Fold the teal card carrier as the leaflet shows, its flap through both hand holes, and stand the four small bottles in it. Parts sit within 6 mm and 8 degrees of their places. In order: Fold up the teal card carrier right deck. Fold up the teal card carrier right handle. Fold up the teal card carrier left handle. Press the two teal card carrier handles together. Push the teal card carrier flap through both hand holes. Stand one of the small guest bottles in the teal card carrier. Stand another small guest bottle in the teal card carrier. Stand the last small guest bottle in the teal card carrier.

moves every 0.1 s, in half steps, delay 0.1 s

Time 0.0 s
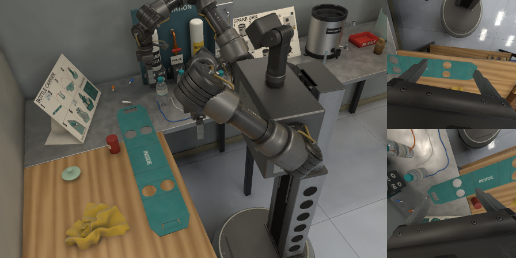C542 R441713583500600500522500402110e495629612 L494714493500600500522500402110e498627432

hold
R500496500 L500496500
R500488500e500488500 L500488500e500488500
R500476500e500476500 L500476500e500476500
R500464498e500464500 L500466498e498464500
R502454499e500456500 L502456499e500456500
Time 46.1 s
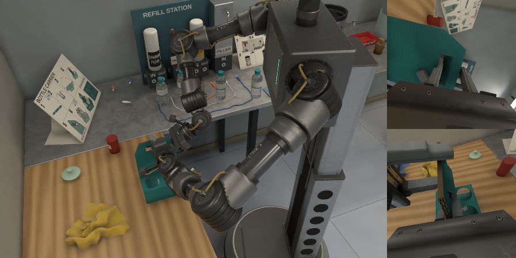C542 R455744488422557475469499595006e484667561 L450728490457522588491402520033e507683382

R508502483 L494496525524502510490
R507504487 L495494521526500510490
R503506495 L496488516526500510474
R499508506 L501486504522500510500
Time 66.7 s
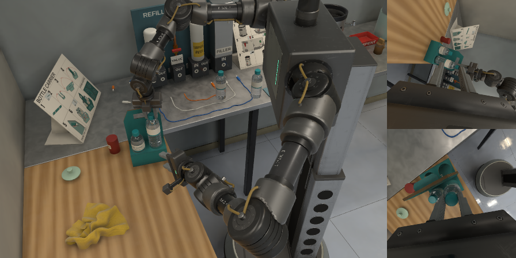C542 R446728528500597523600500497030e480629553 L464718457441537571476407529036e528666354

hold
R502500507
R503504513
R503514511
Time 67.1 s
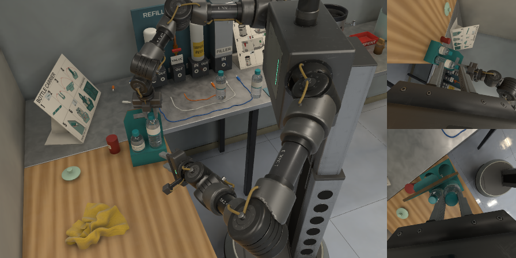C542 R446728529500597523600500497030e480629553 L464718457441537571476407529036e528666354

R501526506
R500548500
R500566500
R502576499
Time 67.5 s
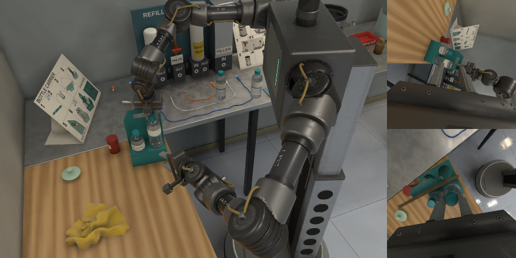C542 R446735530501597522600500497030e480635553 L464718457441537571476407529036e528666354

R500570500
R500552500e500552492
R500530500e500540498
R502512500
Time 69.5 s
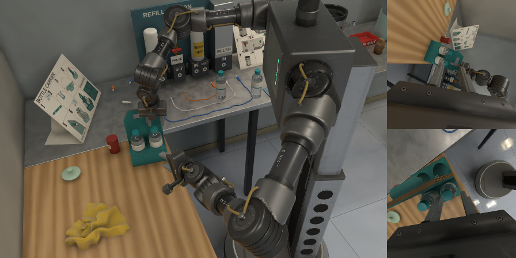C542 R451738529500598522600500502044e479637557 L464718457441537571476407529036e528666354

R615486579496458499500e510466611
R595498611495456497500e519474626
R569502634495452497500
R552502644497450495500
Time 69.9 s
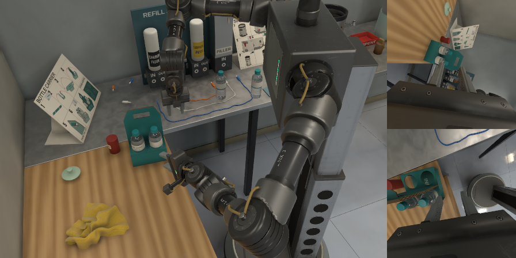C542 R474733545493598518595501531044e482629585 L465717457441537571476407529036e528665354

R544502649497448497512
R544500649497448497500e588516680
R547502645497448497500
R549502646497448495500e633532672
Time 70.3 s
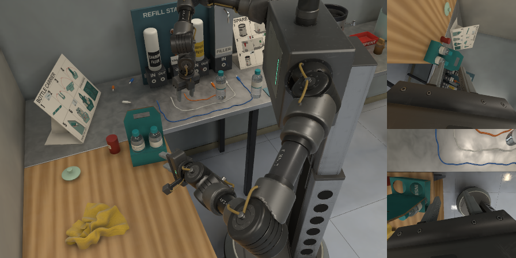C542 R482733573490599513579500561056e497631618 L464718457441537571476407529036e528666354

R554502645497448495500e652524656
R560502642497448495500e668524639
R569502634499450498500e680530617 Le500498500
R580504628499454498500
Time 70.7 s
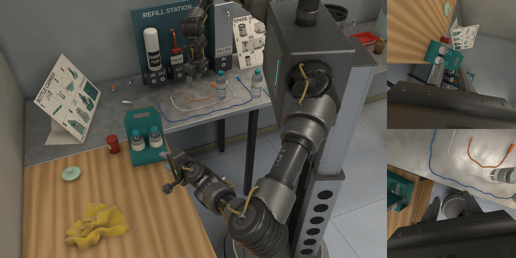C542 R490734597489599508558500582056e519634640 L464717457441537571476407529036e528666354

R594504621501458496500
R600506613501462496500
R600512596500468498500
R589516583499480498500
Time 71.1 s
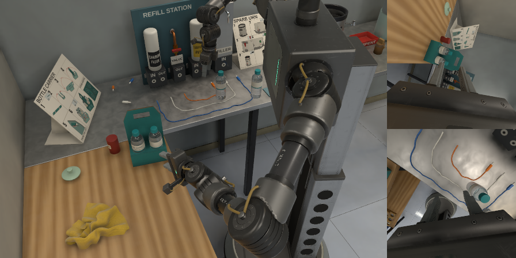C542 R507734621490599504532500595056e554639655 L464717457441537571476407529036e528666354

R570518566500490500500
R553518552
R535514533
R517508516
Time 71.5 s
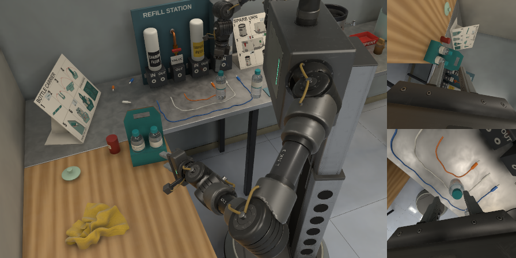C542 R523738636489599502523500597056e580643657 L465717457441537571476407529036e528666354

hold
R500500500
hold
hold
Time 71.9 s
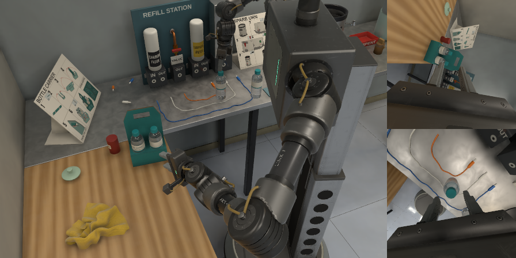C542 R524739637490599503523500597056e581643657 L464718457441537571476407529036e528666354

hold
hold
R499500498
hold
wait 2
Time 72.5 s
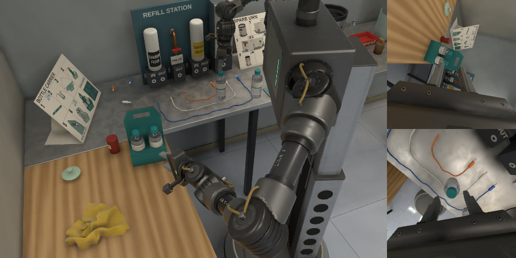C542 R524739637490599503523500597056e581643657 L464718457441537571476407529036e528666354

R500522500
R500544500500500500494
R500554500
R500544500500498500488
R500528500
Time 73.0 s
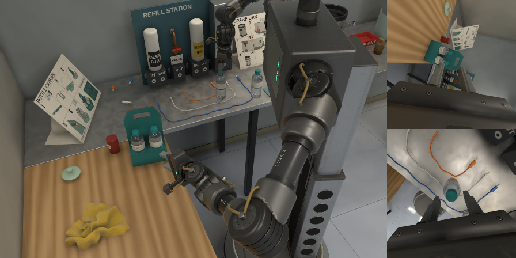C542 R524746637490599503523500597044e576643657 L464718457441537571476407529036e528666354

R500514500500500500481
hold
hold
hold
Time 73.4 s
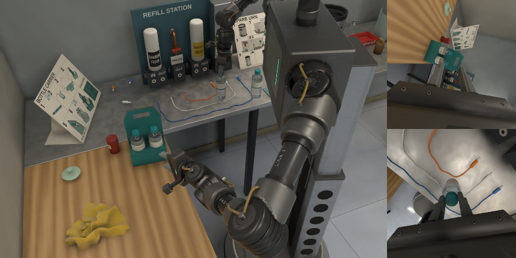C542 R523749637490599503523500597030e575643657 L464718457441537571476407529036e528666354

R502494500500500500494
R500468500
R495434497500496500500
R476408482500482500500
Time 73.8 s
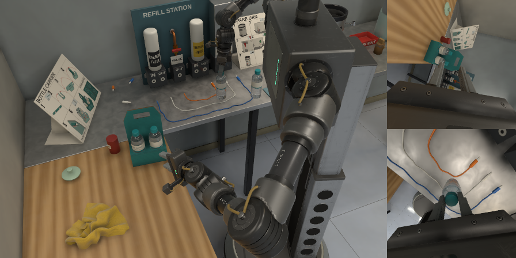C542 R524747637490599503523500597030e576643657 L464718457441537571476407529036e528666354

R453402464500464500500
R421426444500450500500
R398458430500442500500
R385484423500438498500
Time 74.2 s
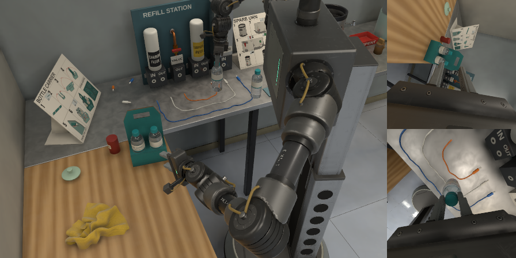C542 R514730629489599500499500600030e566641657 L465717457440537571477407529036e528666354

R381492420500432500500
R384492419500428500500
R388490419500424502500
R388490419500422500500
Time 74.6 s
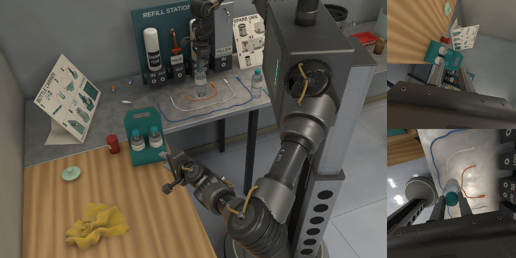C542 R491729614491600496455500589030e539638651 L464718457441537571476407529036e528666354

R388492419500422500500
R384492419500420500500
R385492421500420502500
R385490421500422502500e389486407
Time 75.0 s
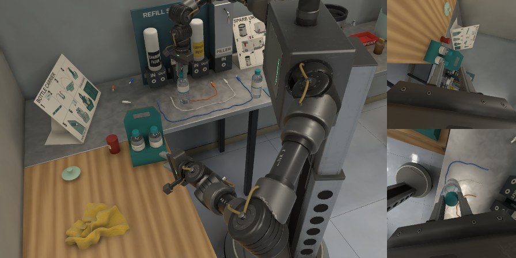C542 R472728601495600492420500560030e521638641 L464718457441537571476407529036e528666354

R387490421500422502500e392482400
R385490421500424502500e396482386
R387492421500426500500
R387492421500430500500
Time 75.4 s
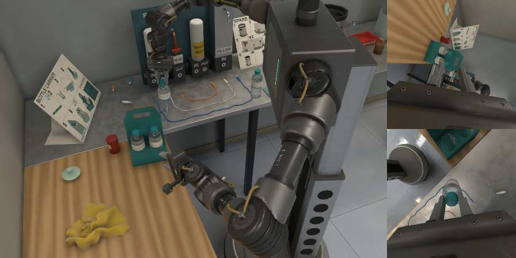C542 R451727585499599490401501513030e500635622 L464717457441537571476407529036e528665354

R388492419500434500500
R395494415501442502500
R407498406501450502500e444520305
R435502402501464502500e466522331
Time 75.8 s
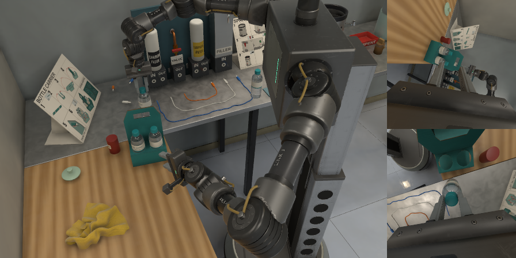C542 R430726570505599490405501469030e483635590 L464718457441537571476407529036e528665354

R463504405501478502500
R490506422
R503508443
R505506470498500500500
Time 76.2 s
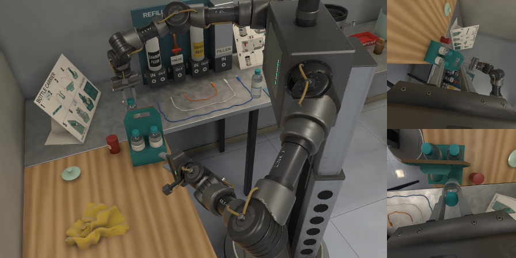C542 R421727551505599491412501453030e479639564 L464718457441537571476407529036e528666354

hold
R500498500500500500500
hold
hold
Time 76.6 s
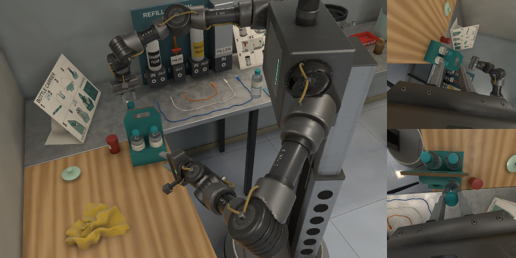C542 R421728547505599491412500453030e479640562 L464718457441537571476407529036e528666354

R502498500
hold
hold
R502498500
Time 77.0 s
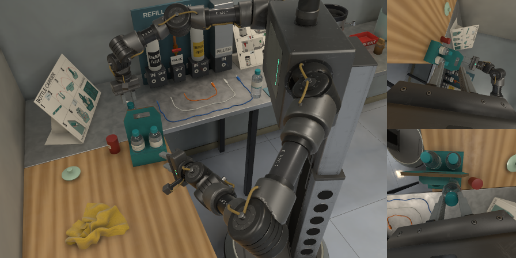C542 R421728547505599491412500453030e479640562 L464718457441537571476407529036e528666354

R502498500
hold
hold
R502498490
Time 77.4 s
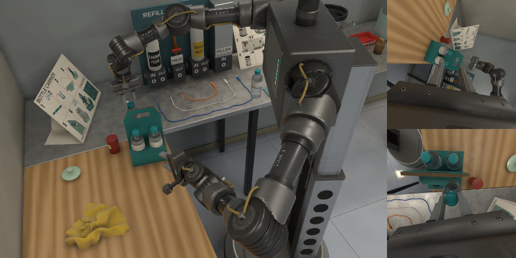C542 R421728547505599491412500453030e479640562 L464718457441537571476407529036e528666354

R505502481
R505512481
R502526490
R500548498
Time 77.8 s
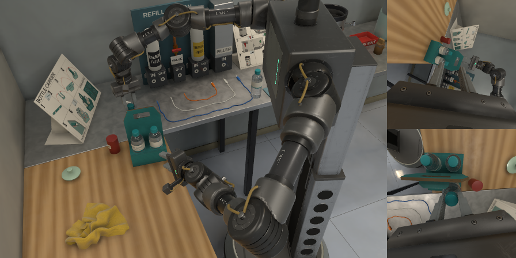C542 R422730544505599491412500453030e479641561 L464718457441537571476407529036e528666354

R500566502
R500576502
R500570500500500502500
R500550498
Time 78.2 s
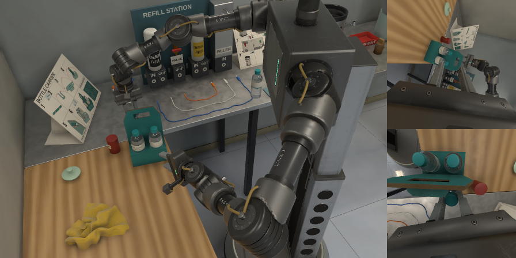C542 R422741544506599491412501453030e480650557 L464718457441537571476407529036e528666354

R500530498
R500512500
hold
hold
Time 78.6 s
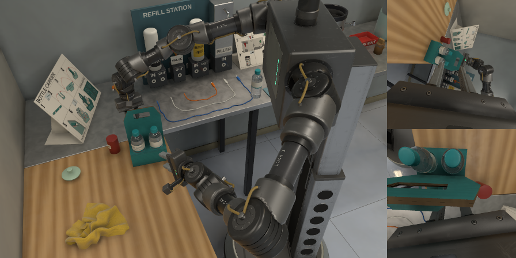C542 R422748544505599491412500453030e481657555 L464718457441537571476407529036e528666354

hold
R502500500500500500514
hold
hold
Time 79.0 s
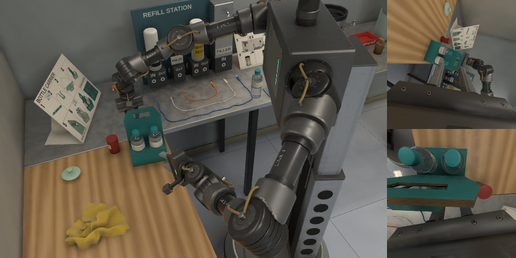C542 R422748544505599491412500453035e481656555 L464718457441537571476407529036e528666354

R500500502
R501484506
R502456511
R517432531500504498500
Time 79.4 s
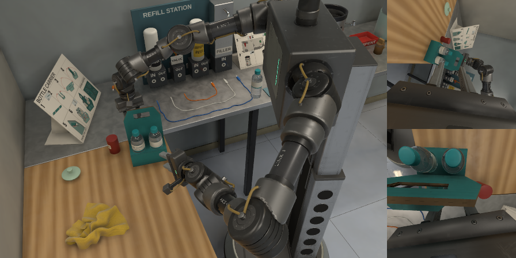C542 R422747545505599491412500453044e480653558 L464718457441537571476407529036e528666354

R545428554499510498500
R574446577499516498500
R595468593496522499500e538440692
R607488602496526499500
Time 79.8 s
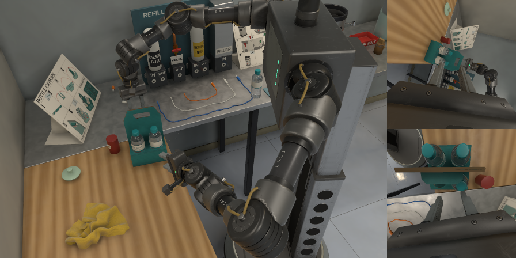C542 R429736553505599490409500458044e480641577 L464718457441537571476407529036e528666354

R611498603496528499500
R610500600497528497500
R610500598497530497500
R610500600497532497500
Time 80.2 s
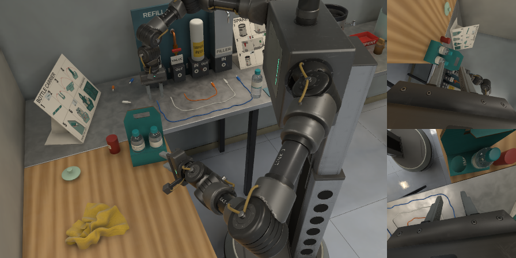C542 R451734575503599487403500476044e496635617 L464718457441537571476407529036e528665354

R611500603496532499500
R609500602496532499500
R611500601496534499500
R612500597496534499512
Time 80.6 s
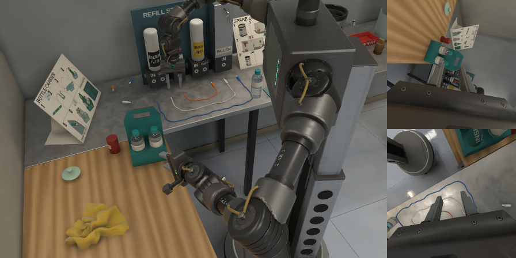C542 R469734592500599485400499495044e512636635 L464718457441537571476407529036e528665354

R615500594496534499500
R616498590496534499500
R621500587496534499500
R624500583496534499500
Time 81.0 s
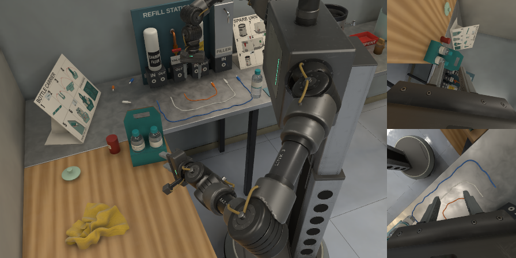C542 R491734610496598483402500517056e540638651 L464718457441537571476407529036e528665354

R628500576498532500500
R631500564498532501500e677528510
R637500554498530501500e680534494
R641502540498530501500e685534477
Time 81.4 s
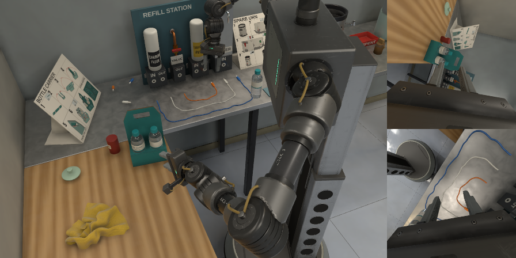C542 R515734626492598482408500539056e572642657 L464718457441537571476407529036e528665354

R645502531498528500500e676530460
R647504523498526500500e672522445
R644504518498522501500e660510432
R636510516498518500500e643500427
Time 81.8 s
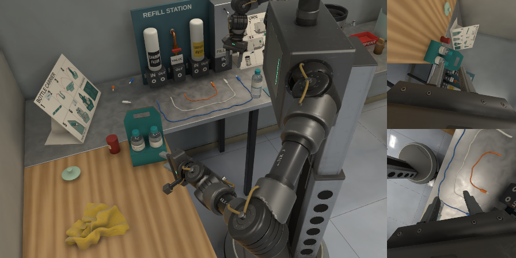C542 R542734632488598482417500555056e607648651 L465718457441537571476407529036e528666354

R616514514500512500500e609498434
R592518510e579500445
R570518509
R546514505
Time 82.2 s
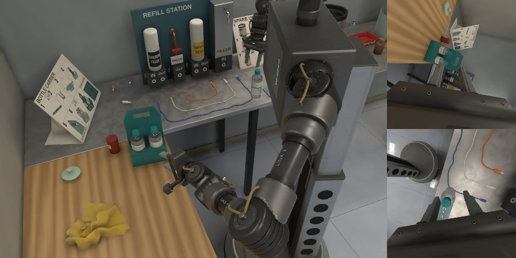C542 R567737636486597483422499562056e633648636 L465717457441537571476407529036e528666354

R524508504
R506502501
hold
hold
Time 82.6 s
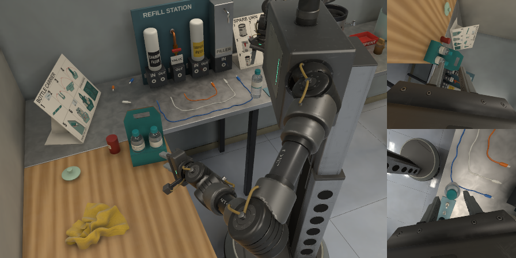C542 R571739636486597483422500562056e635647635 L464718457441537571476407529036e528666354

hold
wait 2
R498498500
hold
hold
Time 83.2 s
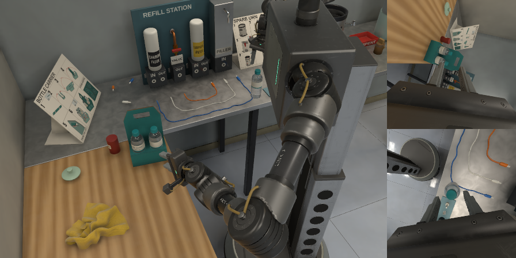C542 R571738636486597483422500562056e635647635 L464718457441537571476407529036e528666354

hold
R502526499
R505548497498500500494
R505556497
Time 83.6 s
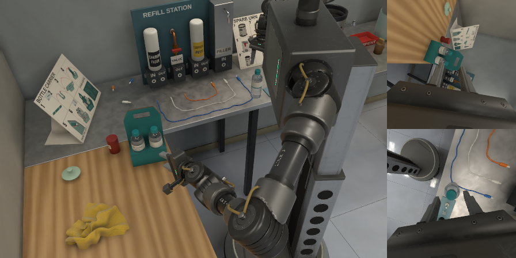C542 R571739636486598483422500562056e635648635 L464718457441537571476407529036e528666354

R502544500500500500491e497532497
R500528500
R500514500500500500480
hold
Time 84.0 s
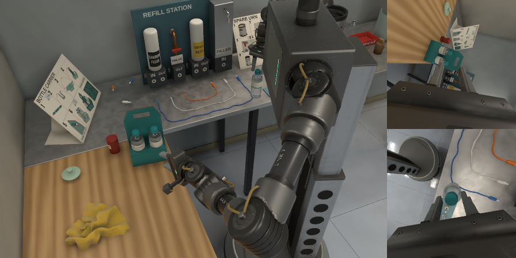C542 R571749636486597482422500562045e634654635 L464718457441537571476407529036e528666354

hold
hold
R500494500
R500468500500500500494
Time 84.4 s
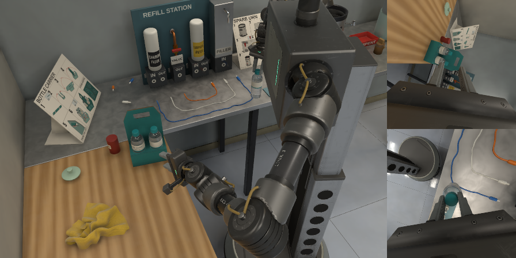C542 R571749636486597482422500562030e633654635 L464718457441537571476407529036e528666354

R494436501
R473410502500498500500
R444404501500496500500e462432536
R406428504500494500500e421450561
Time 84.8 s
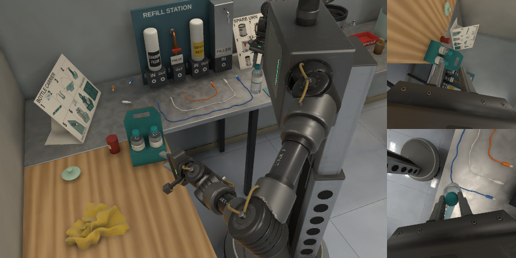C542 R568737636486597482421500562030e631644638 L465717457441537571476407529036e528666354

R377462505500492500500e390478572
R361486506500492502500e376504569
R360492499500492502500e368508561
R364492484500490500500e360504553
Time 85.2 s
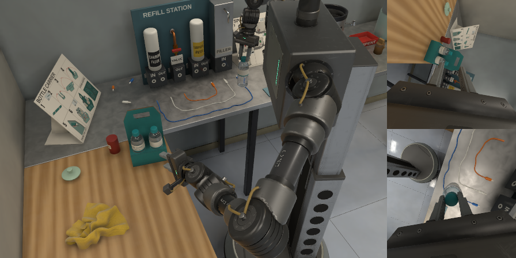C542 R546730637487597481418500558030e608642651 L464717457441537571476407529036e528665354

R371492465500490500500e358500542
R376490443502490500500
R383490429501490502500
R389490416500490502500
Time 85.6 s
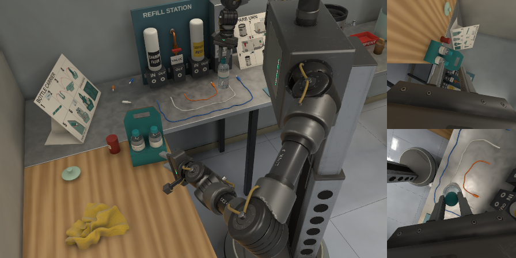C542 R524729631489597481415501553030e588642656 L464718457441537571476407529036e528666354

R397492407498490501500
R405492401500488500500
R410492396500488500500
R413490391500488500500e360490468
